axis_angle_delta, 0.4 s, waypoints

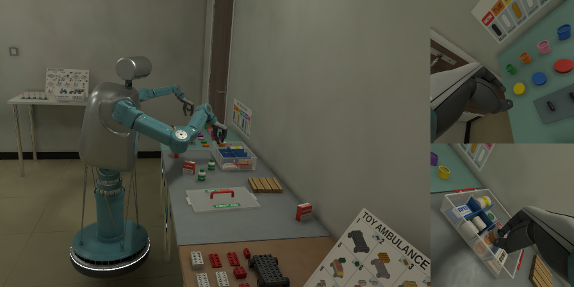R 616 -118 913, 6 1 -100, 97 23 6, 0, tips 15 39 124, 17 57 125, 7 44 63. L 544 656 892, 1 0 -100, -98 -21 0, 12, tips 15 -28 124, 15 -66 126, 6 -43 74. Base. Camera 162 -1910 1482, 22 93 -30, 98 -21 7

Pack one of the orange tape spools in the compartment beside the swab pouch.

right position: 4.8 -0.2 -0.4; rotation: -0.02 -0.02 -1.00 16.1; thumb: 0.1 0.9 -0.3; index: 0.1 -1.0 -0.3; middle: 0.0 0.0 0.0
left position: 0.0 0.0 0.0; gripper: 1.2; thumb: 0.0 0.0 0.0; index: 0.0 0.0 0.0; middle: 0.0 0.0 0.0
base: 0.0 0.0 0.0
